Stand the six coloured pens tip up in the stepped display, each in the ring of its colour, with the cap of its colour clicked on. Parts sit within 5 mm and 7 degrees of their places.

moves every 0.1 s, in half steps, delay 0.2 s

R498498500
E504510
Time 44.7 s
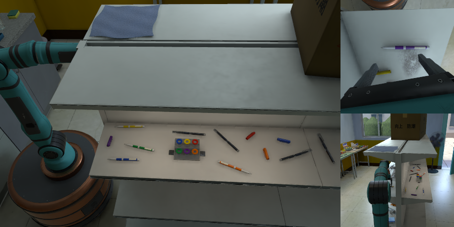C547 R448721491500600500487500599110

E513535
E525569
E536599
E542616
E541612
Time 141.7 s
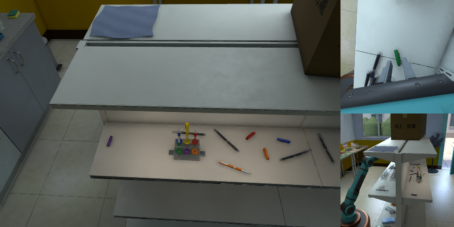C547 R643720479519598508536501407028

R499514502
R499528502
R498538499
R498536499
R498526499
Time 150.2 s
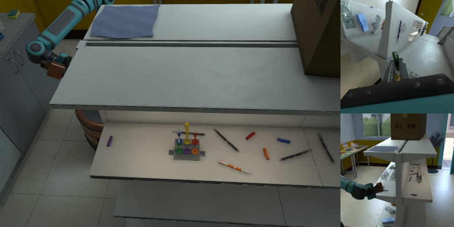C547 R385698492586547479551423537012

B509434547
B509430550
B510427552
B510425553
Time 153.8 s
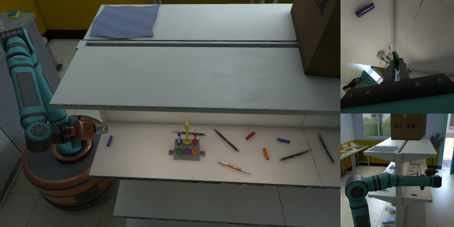C547 R439690408584532543481443580012

R671468476469490462500
R672468476470492463500
R672472478468496465500
R671474481466498467500
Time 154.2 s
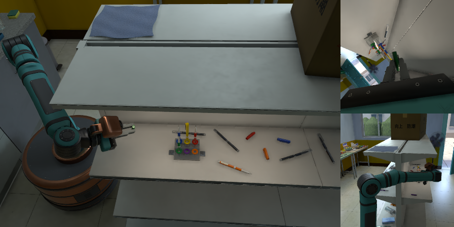C547 R466685403587523544466463586012

R658480486462500471500
R641486491462502477500
R606496496465502485500
R572502501471502492500
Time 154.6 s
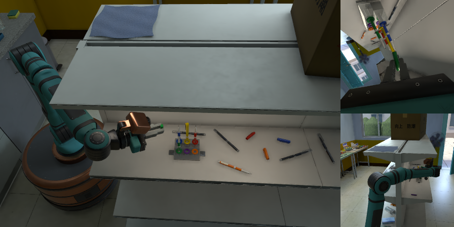C547 R491682400589518541461485591012

R539504501480502496500
hold
hold
hold
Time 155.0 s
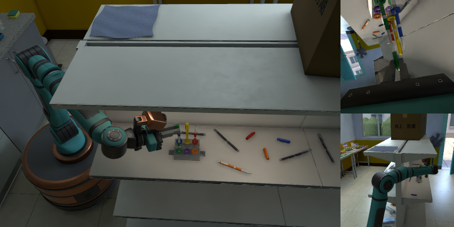C547 R501683400590520538461499592012

hold
hold
hold
R498496504
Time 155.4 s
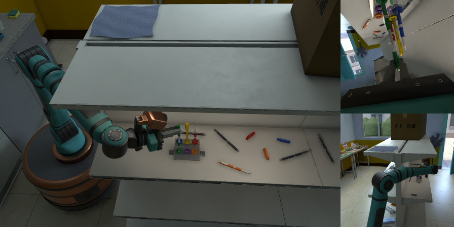C547 R501683400590520538461499592007

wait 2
R498496506494498498500
R496496505489498495500
R496496505485498494500
R496496505485498494500
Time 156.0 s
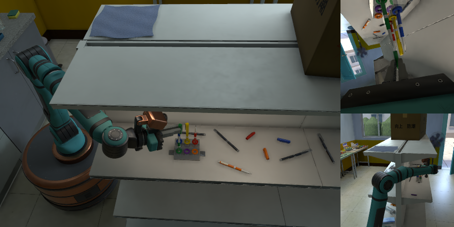C547 R501683400590520538461500592007

R496498505489498495500
R497498503
hold
hold
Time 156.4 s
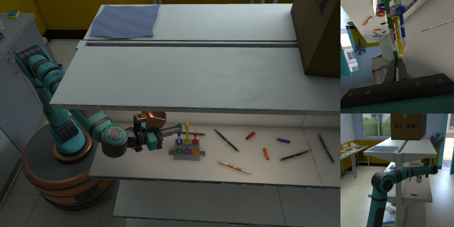C547 R501683400591520538460508591007

hold
R498504504
R499512502
R499522502
R499528502
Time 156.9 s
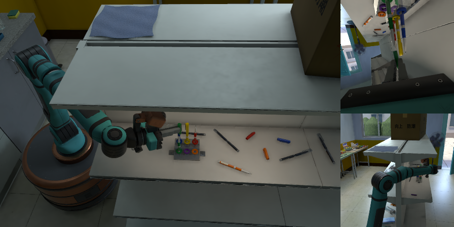C547 R501683400590520538460509591007

R499536502
R499548502
R502562501
R504574500
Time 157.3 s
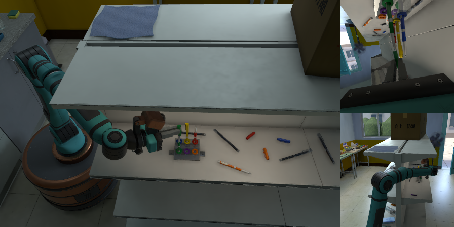C547 R500685401591517538460510591007

R507580499
R503542503497498507500
R501546503
R502498501500500500500
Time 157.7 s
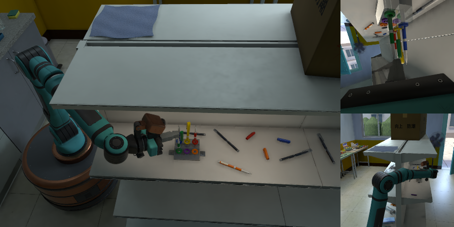C547 R500691400591516538461510591000

hold
hold
R498498504
hold
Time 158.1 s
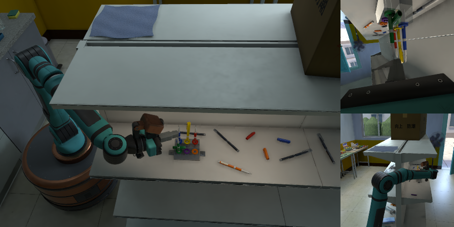C547 R501691400592514537461511591000

hold
R487496499
R478494495
R460492487
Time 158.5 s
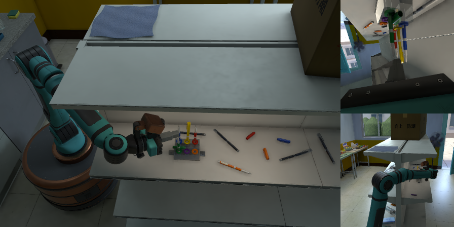C547 R500691400591515537461511591000

R443488480499500502528
R427486473
R421484472
R430488476
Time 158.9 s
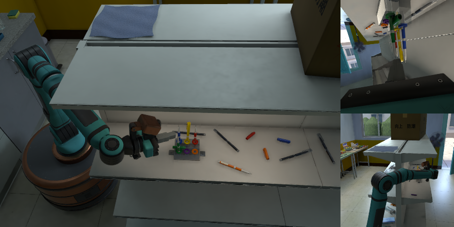C547 R494690398591516537461511591017

R447492481
R469494491
hold
hold
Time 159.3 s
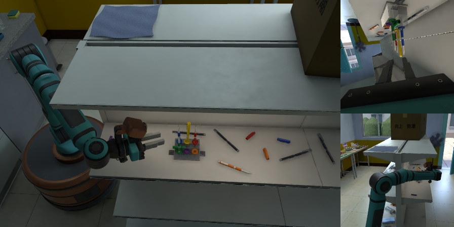C547 R484689394591517537461511591028

hold
hold
B500499501
B500494503
B500488507
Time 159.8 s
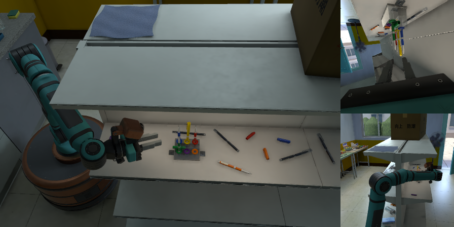C547 R483689393591517537461511591028

R498498499 B500480511
B500474516
B500467520
B501461523
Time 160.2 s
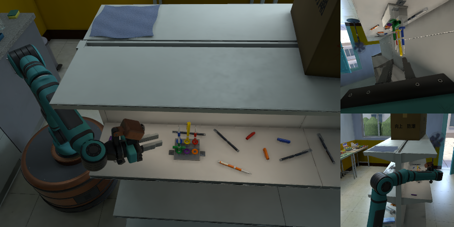C547 R484689392590517539459511590028

B501455526
B501450530
B501444533
B501439536
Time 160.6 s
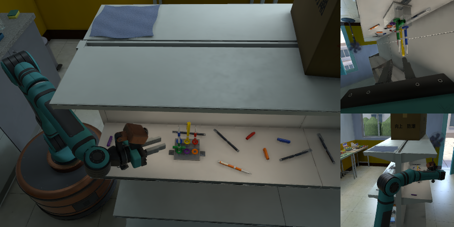C547 R487689388588517545453511587028

B502435538
B502432541
B502429543
B502426545
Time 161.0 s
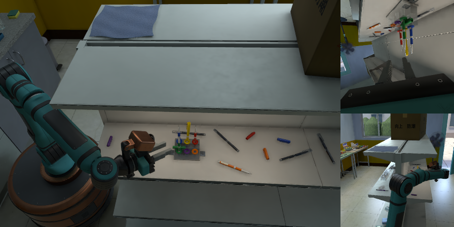C547 R493689383582517554444511582028

B503423545
B503421546
B503421547
B502421548
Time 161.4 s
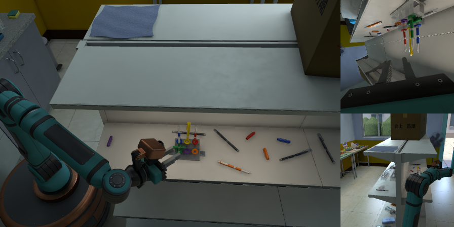C547 R500689377575517564434511575028

B502421547
B502421546
B503423545
B503425545
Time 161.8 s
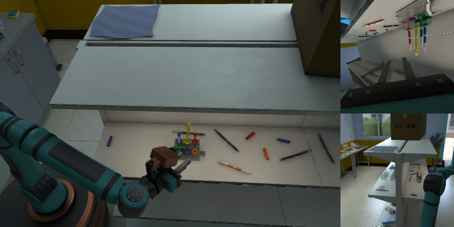C547 R509689372566517573425511565028

B503428543
B502431541
B501435538
B501440536
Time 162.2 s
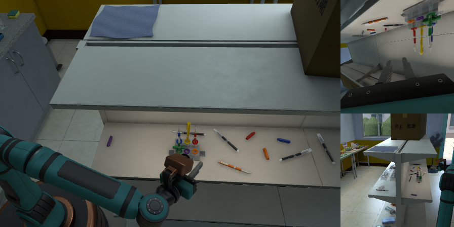C547 R517689368556517581417511555028

B501444534
B501449531
B501454527
B501461523
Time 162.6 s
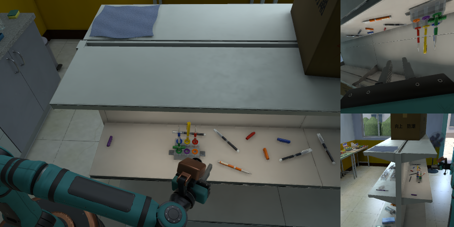C547 R524689366548517586412511547028

B501467520
B500474516
B500480512
B500487508
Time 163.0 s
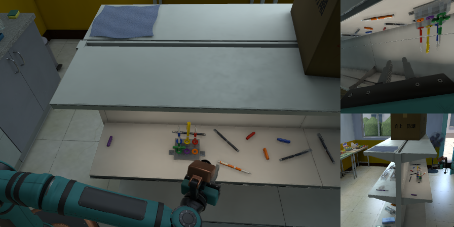C547 R529689366542517589409511541028

B500493504
hold
hold
hold
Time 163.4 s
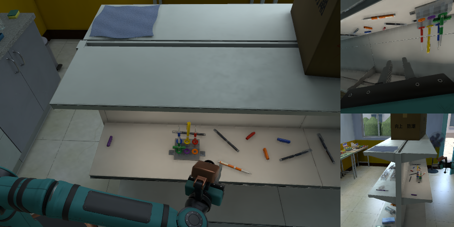C547 R531689365541517590409511539028

hold
R490502507493498499496
R480510513485496496500
R460522528469490489500
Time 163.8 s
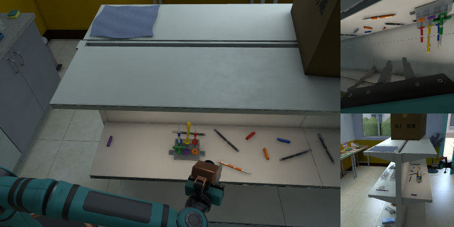C547 R531689365541517590409511539026

R441536540454484483500
R422548553436474476500
R411558560426468472500
R404562561422462470500
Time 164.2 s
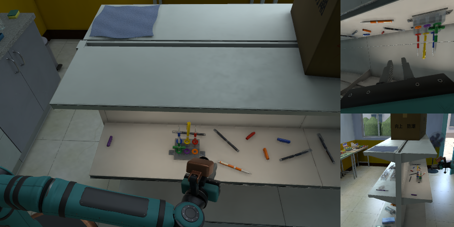C547 R525693369537529588408522532024

R403562560421458469500
R403560556423454467500
R404558554423450467500
R408556551424446468500
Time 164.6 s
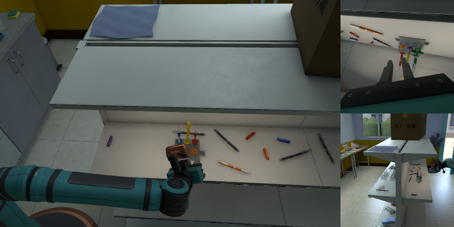C547 R510703379528559576410544499024

R412554549427444469500
R422550547428442470500
R429546544430442470500
R447544543432442468500
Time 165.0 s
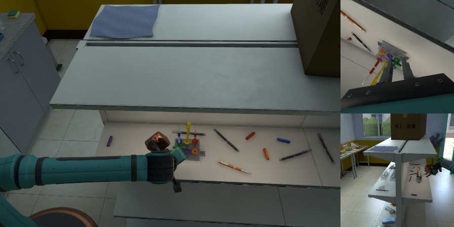C547 R496712387522581554426550455024

R463538545431442468500
R480522545432442468500
R493504545434442466500
R499484543438446468500
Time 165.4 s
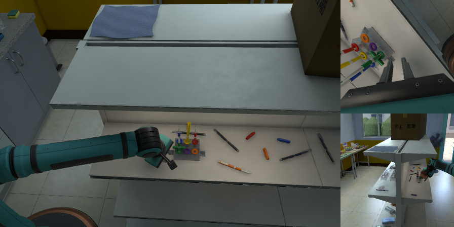C547 R488720394524593527454536419024

R503472537445454471500
R502468531457466478500
R502472522469476485500
hold
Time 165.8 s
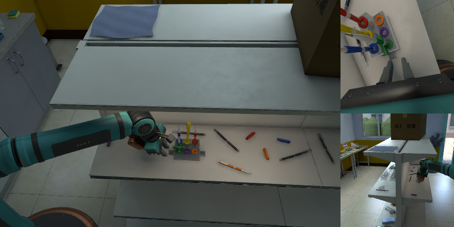C547 R488718401536593504485510402024

R500490504491494495500
hold
hold
hold
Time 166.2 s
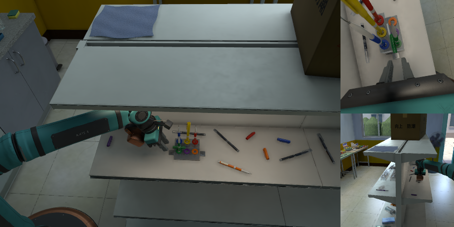C547 R488715403540591497493500400024

hold
hold
hold
R500500496
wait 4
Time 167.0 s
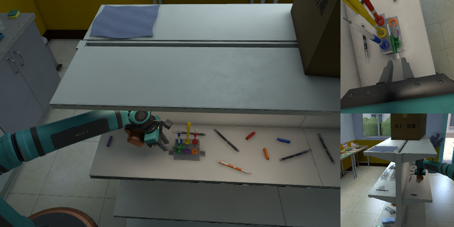C547 R489716403541591497493500400024

R506502500
R514506499
R522508499
R524506498
R520502499
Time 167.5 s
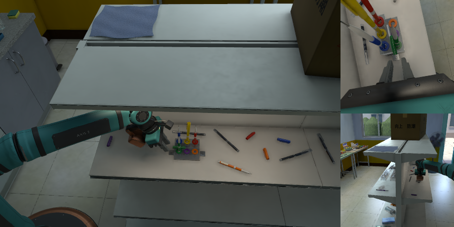C547 R490717403541591497493500400024

R514500499
R508498497
hold
hold
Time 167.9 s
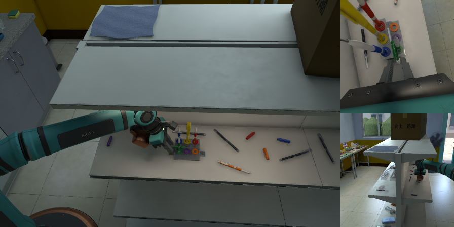C547 R493717403541591497493500400024

R500498500500500500496
hold
R498498500500500500496
hold
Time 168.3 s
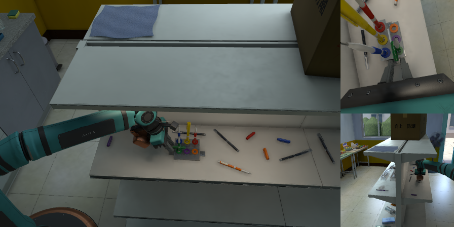C547 R494717403541591497493500400020

R498498498500500500496
hold
R498498498500500500497
hold
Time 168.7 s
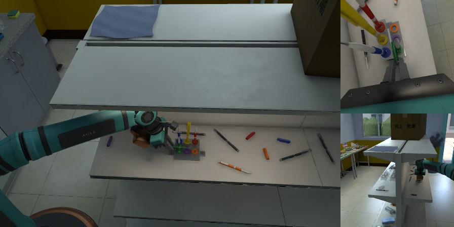C547 R494717403541591497493500400012

hold
hold
R500496500500500500497
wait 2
R498498500
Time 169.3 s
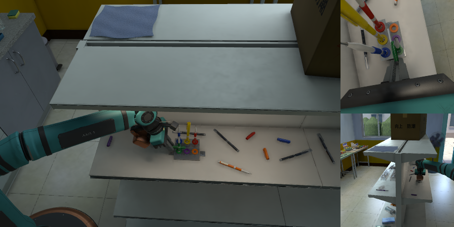C547 R494717403541591497493500400010

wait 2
R490498501
R484498501
R474498500
R468496500
R462496501
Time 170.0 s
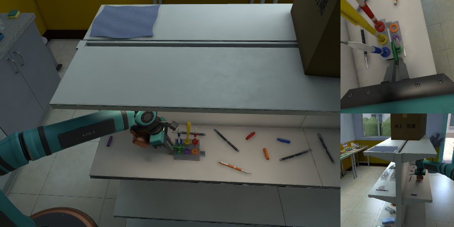C547 R493717403541591497493500400010

R460496503
R458498503
R456498503
R454498499
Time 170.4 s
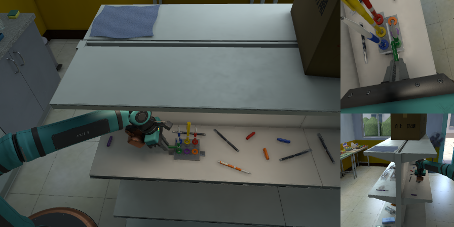C547 R487717403541591497493500400010

R450500497500504500500
R443506494500514500500
R439510488500526502500
R436520484500538502500
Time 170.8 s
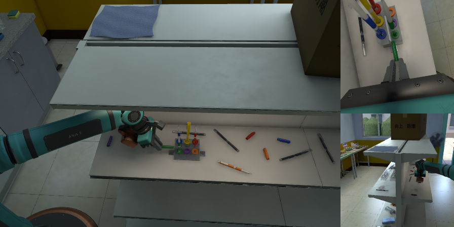C547 R480718403541591497492500400010

R441530479500542504500
R450538481501538504500
R463542482500528502500
R478538488
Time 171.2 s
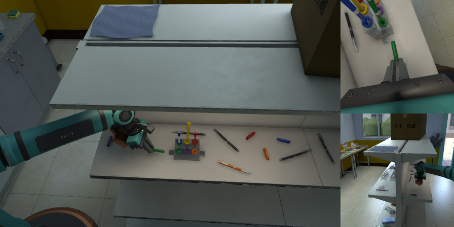C547 R471721401538592489473500404010

R487528494
R495516498
R497506499
hold
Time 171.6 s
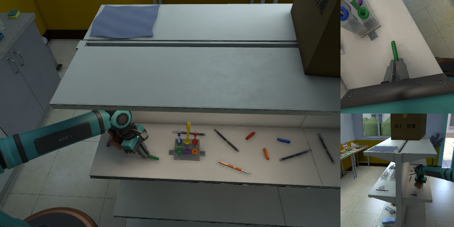C547 R467727399537592486464500407010

hold
hold
hold
R497498499500500500518
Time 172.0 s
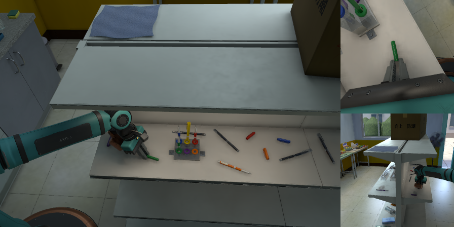C547 R467728400537592486464500407010

hold
hold
hold
R499498498
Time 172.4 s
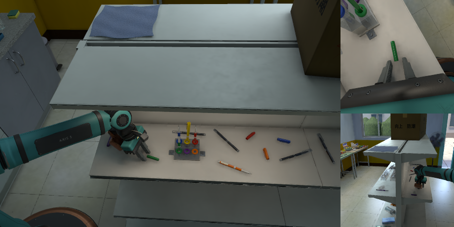C547 R467728400536592486464500407028

hold
hold
R499484498
R500470494
R508462465501494502500
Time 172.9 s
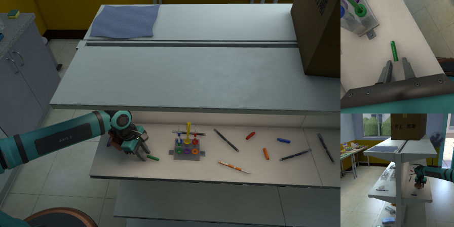C547 R467728399536592486464500407028

R518464433504490505500
R523476412518498519500
R521488416534510537500
R516496448545520559500
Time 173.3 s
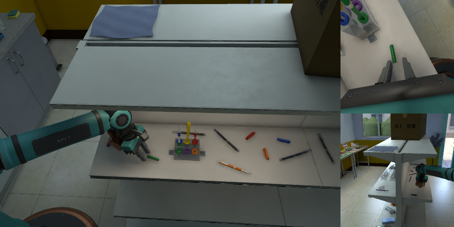C547 R469723394535593488467500405028

R515500488547522572500
R515496531535510576500
R516494559520494574500
R514488565506482557500
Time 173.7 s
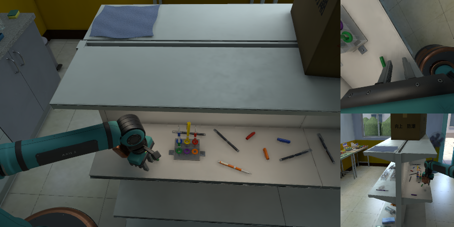C547 R471722386506600508457510410028

R509486556500480540500
R503486536497486521500
hold
hold
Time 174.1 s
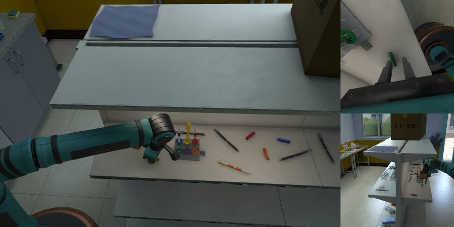C547 R474721395475596512462502408028

hold
hold
R498498501
hold
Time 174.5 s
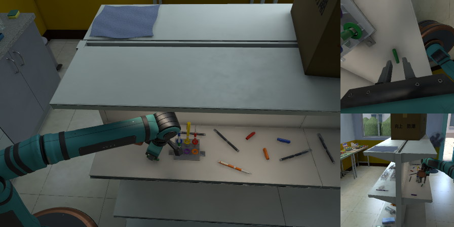C547 R474720396472595511464500407028

hold
R498498501
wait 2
R499506503
R499514503
R499528503
R501536502
R500534500
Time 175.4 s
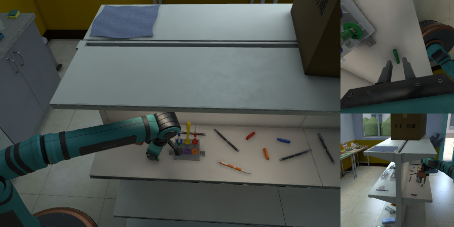C547 R474722397472595511464500407028

R500526500
R497514499
hold
hold
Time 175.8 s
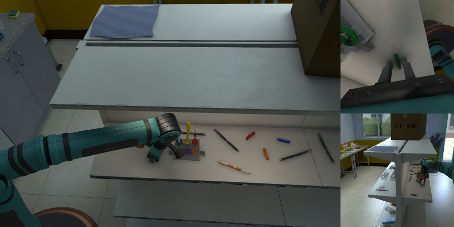C547 R474727397472595511464500407028

R498498501500500500472
hold
hold
hold
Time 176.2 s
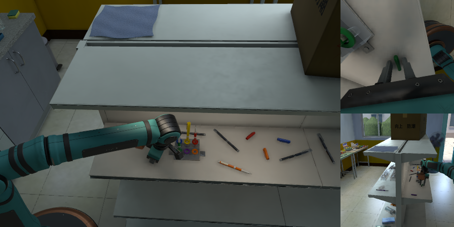C547 R474728397472595511464500407012

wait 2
R497484499
R499472498501502497500
R505464490509514490500
R514466480516528481500
